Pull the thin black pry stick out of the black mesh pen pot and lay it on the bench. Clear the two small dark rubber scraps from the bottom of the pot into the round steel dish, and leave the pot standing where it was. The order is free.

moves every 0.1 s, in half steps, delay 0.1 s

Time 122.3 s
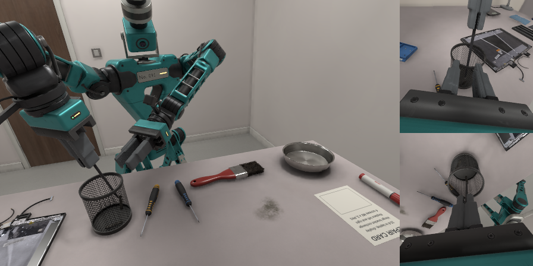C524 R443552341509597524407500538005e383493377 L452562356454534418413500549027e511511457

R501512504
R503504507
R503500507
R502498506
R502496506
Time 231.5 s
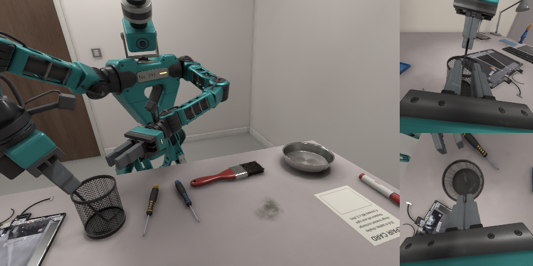C524 R436559334519594527581501442005e381495377 L447559353451508413413500549021e517545460

R498486505506506498500
R501484508506506498500
R509480516507506495500
R514476524509506494500
R513482521507504495500
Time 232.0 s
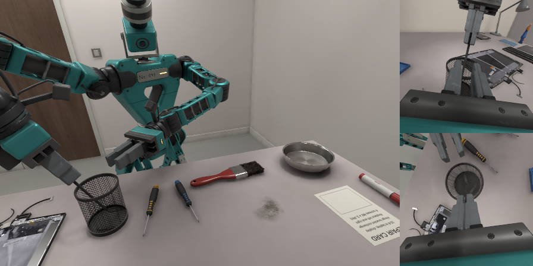C524 R437554337524592531577501437005e379494378 L447559353451508413413500549021e517545460

R508492514
R506496509501500497500
R505498507
R503500503502500499500
hold
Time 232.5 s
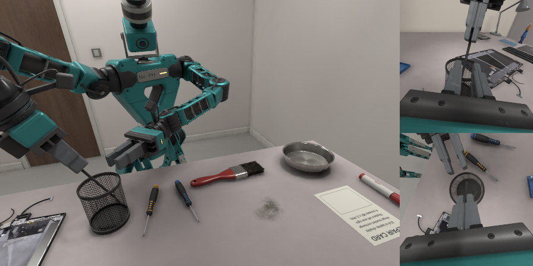C524 R439552340526591533577501436005e378494378 L447559353451508413413500549021e517545460

hold
hold
R501500502
R501500504500498500500
R505500507500496500500
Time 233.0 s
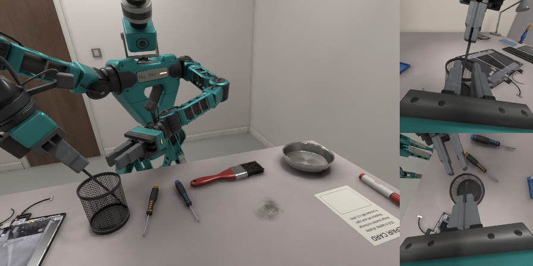C524 R439552340526591533577501436005e378494378 L447559353451508413413500549021e517545460

R506500509500496500500
R508500510
R507500508500498500500
R505500507
hold
